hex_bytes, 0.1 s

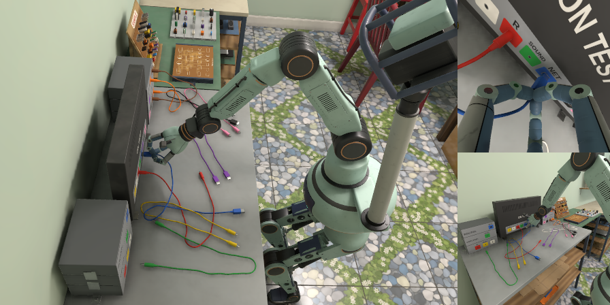R -165 1047 948, -72 69 -4, -27 -24 93, 1, tips 0 -8 133, 6 4 130, -7 8 134. Base. Camera 1123, 7 73 68, 100 -9 0

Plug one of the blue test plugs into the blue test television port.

800800800800800800FFF800800800800800800800800800800800800
